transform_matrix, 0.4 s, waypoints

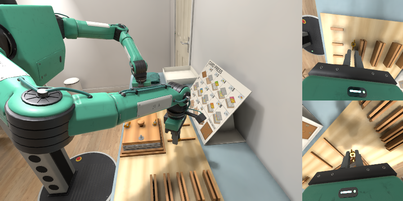R 665 -272 896, 1 0 -100, -50 -87 0, 16. L 530 146 860, 0 1 -100, 100 -8 0, 12. Base. Camera 575 -731 1360, 0 86 -51, 100 -5 -7
right matrix: 0.868 -0.496 0.006 0.665 -0.496 -0.868 -0.001 -0.272 0.005 -0.002 -1.000 0.896; gripper: 0.016
left matrix: 0.081 0.997 0.000 0.530 0.997 -0.081 0.007 0.146 0.007 0.000 -1.000 0.860; gripper: 0.012
base: 0.000 0.000 0.000

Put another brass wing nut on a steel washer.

right matrix: 0.868 -0.496 -0.003 0.576 -0.496 -0.868 0.007 -0.248 -0.006 -0.004 -1.000 0.932; gripper: 0.008
